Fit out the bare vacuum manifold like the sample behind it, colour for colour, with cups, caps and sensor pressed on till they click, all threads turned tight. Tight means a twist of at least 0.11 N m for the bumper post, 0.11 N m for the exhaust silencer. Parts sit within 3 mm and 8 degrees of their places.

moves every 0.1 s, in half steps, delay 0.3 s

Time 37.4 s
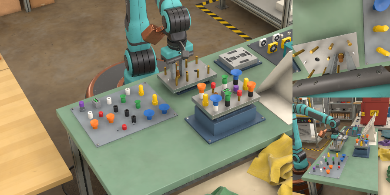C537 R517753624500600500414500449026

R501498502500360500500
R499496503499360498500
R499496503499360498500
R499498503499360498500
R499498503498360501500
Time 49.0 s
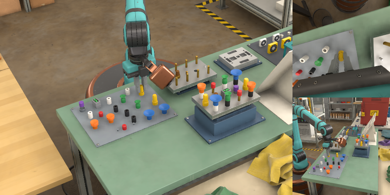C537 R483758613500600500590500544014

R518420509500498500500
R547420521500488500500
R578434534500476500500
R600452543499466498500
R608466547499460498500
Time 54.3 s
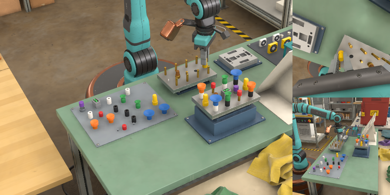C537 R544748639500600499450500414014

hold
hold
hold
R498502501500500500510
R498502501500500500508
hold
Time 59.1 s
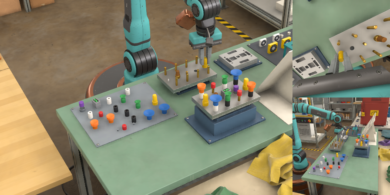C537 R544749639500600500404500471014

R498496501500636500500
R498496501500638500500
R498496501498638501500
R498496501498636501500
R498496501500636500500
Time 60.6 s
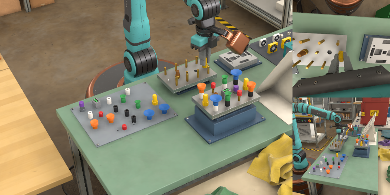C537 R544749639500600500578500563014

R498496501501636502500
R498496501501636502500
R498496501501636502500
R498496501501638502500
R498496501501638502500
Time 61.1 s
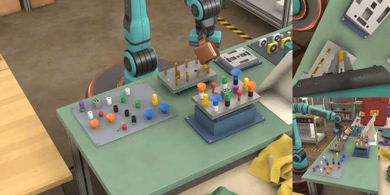C537 R544749639500600500594500466014

R498496501501638502500
R498496501501636502500
R498496501500636500500
R498496501500636500500
R498496501500638500500
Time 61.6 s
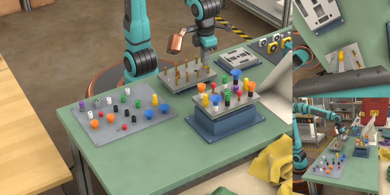C537 R544749639500600500520500402015

R498496501500616500500
R498496501502574499500
hold
hold
R498494501500502500500
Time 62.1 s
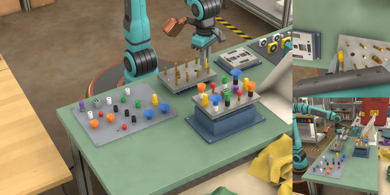C537 R544749639500600500432500427015

hold
hold
R498494501500498500510
R498494501500498500508
R499496503500494500500
R499498503500458500500
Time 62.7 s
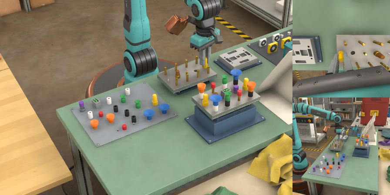C537 R544749639500600500425500434015

R499498503500414500500
R499498503500378500500
R499498503500364500500
R499498503500360500500
R498498501500360500500
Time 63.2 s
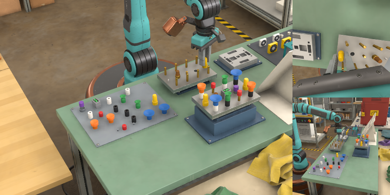C537 R544749639500600500441500419023

R498498501499360498500
R499498503497360499500
R499498503497360499500
R499498503497360499500
R498498501500360500500
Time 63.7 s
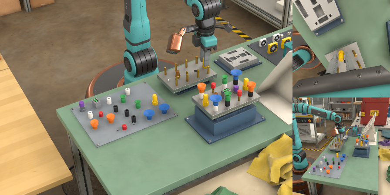C537 R544749639500600501538501408023

R498498501500360500500
R499498503499360498500
R499498503499360498500
R499496503499360498500
R498496501500360500500
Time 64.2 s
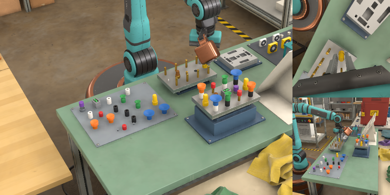C537 R544749639499600500599501487023

R498496501502360499500
R498498501502360499500
R499498503501360497500
R499498503501360497500
R499498503500360500500
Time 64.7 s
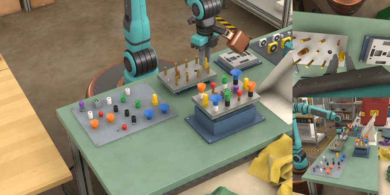C537 R544749639499600500561501579023

R498498501500360500500
R498498501500360500500
R498498501502360499500
R499498503500360500500
R501498502500360500500
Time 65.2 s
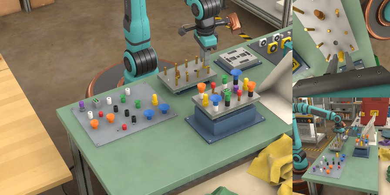C537 R544749639500600499463500593023

R499496503500360500500
R499496503501366502500
R498498501501402502500
hold
R500498500500482500500
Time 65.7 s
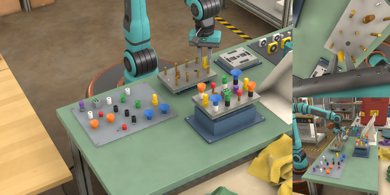C537 R544749639501600500401501514023

R499498503500496500485
hold
hold
hold
hold
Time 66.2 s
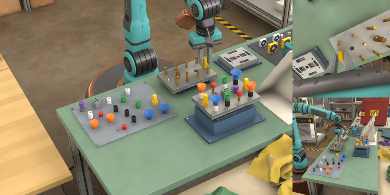C537 R544749639500600500404500471015

hold
R499498503500546500500
R499498503500592500500
R499498503500626500500
R499498503500636500500
R499498503500636500500
R499498503500636500500
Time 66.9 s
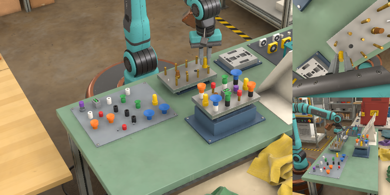C537 R544749639500600500400500502015

R498498501500636500500
R498498501500638500500
R498498501500638500500
R500498500500638500500
R500498500500636500500
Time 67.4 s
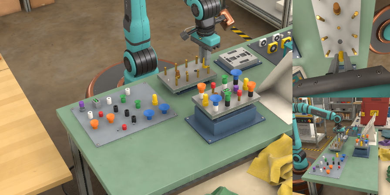C537 R544749639500600500449500586015

R500498500500636500500
R500496500500636500500
R498496501500638500500
R497496499501638502500
R497496499501638502500
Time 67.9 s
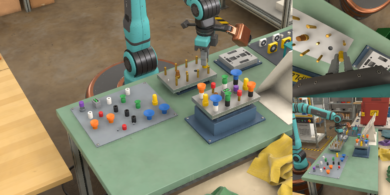C537 R544749639500600500547500588015

R497496499501636502500
R497496499498636501500
R497496499499636503500
R497496499499638503500
R497496499501638502500
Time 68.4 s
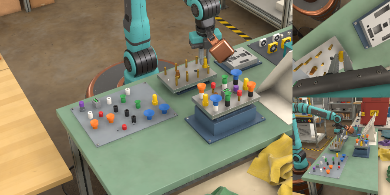C537 R544749639500600500600500506015

R496496499501638502500
R496496499501636502500
R496496499501636502500
R496496501501636502500
R496496501501638502500
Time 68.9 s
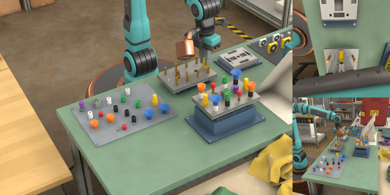C537 R544749639501600500557500418015

R496496501501638502500
R496496501501638502500
R496496501501616502500
R496496501503574501500
hold
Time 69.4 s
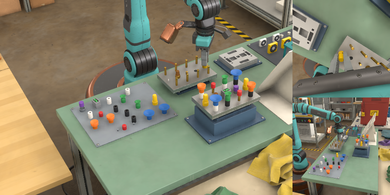C537 R544749639500600499460500408015

hold
hold
R496496501500500500500
hold
hold
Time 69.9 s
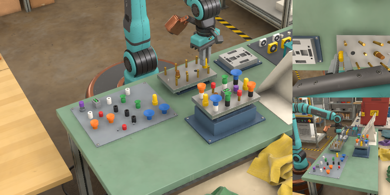C537 R544749639500600500425500433015

R496496501500498500510
R496496501500498500508
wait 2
R499498503500494500500
R499498503500458500500
R499498503500414500500
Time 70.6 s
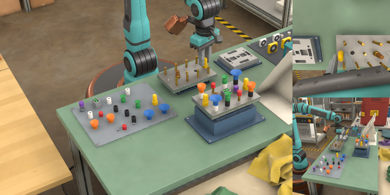C537 R543749639500600500426500433023

R499498503500378500500
R501498502500364500500
R501496502500360500500
R499496503498360501500
R498498501497360499500
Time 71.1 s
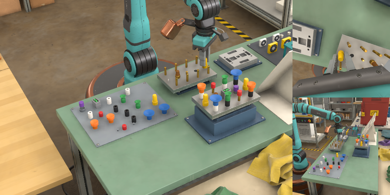C537 R543749639500600500458500409023

R499498503499360498500
R498498501499360498500
R499498503500360500500
R499498503499360498500
R499498503499360498500
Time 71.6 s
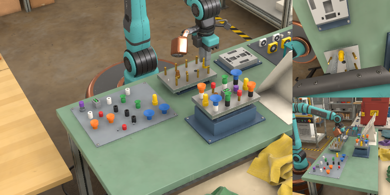C537 R544749639500600500557500418023

R498498501499360498500
R498496501499360498500
R498496501499360498500
R499498503499360498500
R499498503499360498500
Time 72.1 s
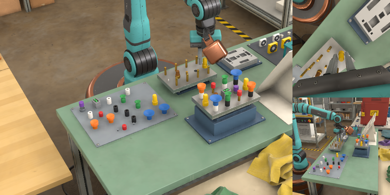C537 R544749639500600500600500508023

R499498503500360500500
R498496501500360500500
R498498501502360499500
R498498501502360499500
R499498503502360499500
